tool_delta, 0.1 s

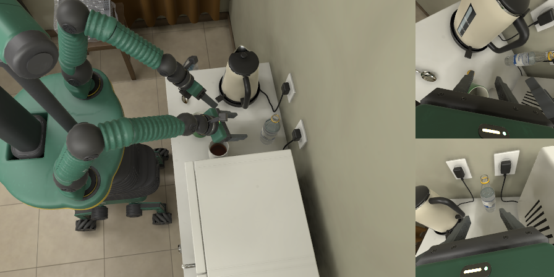R 111 1160 495, 68 68 27, 37 0 -93, 80. L 6 1208 621, 55 83 -8, 55 -43 -71, 58. Base. Camera 1358, 0 93 36, 100 0 0

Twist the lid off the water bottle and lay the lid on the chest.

R500499501500499500500 L501501498497503500500 B500500500
